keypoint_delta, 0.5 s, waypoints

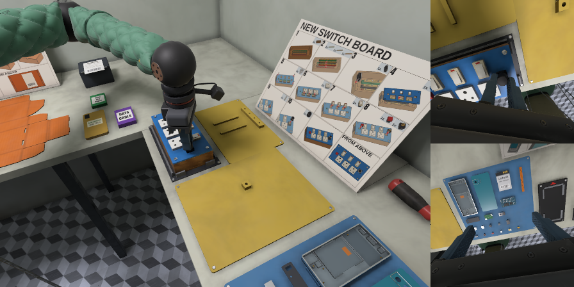R 251 256 38, 0 100 0, 42 0 -91, 110. L -94 415 469, 0 100 0, -8 0 -100, 20. Base. Camera 489, -4 67 74, 100 6 0

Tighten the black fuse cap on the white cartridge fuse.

R500500500500500500500500500 L501500499497501485500501515 B500500500
